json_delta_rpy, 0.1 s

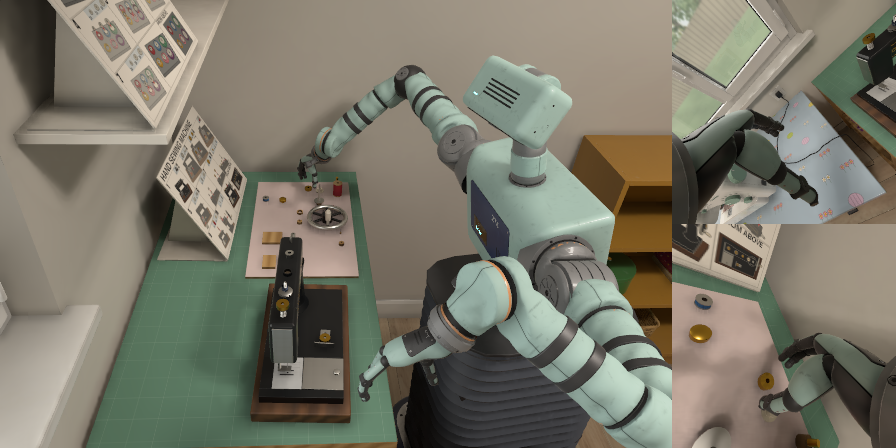R 397 -663 48, 0 0 -100, 42 -91 0, 52, tips 12 7 105, 20 71 105, 5 71 105. L 413 362 343, 0 0 -100, -100 0 0, 81, tips 13 10 103, 18 -89 104, 3 -90 105. Base. Camera 604 809 966, -16 -79 -59, -98 18 3

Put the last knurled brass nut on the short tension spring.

{"right": {"position": {"x": 0.0, "y": 0.0, "z": -6.0}, "grip": 0.42, "thumb": {"thumb_x": 0.0, "thumb_y": 5.0, "thumb_z": 0.0}, "index": {"index_x": 0.0, "index_y": -5.0, "index_z": 0.0}, "middle": {"middle_x": 0.0, "middle_y": -5.0, "middle_z": 0.0}}}
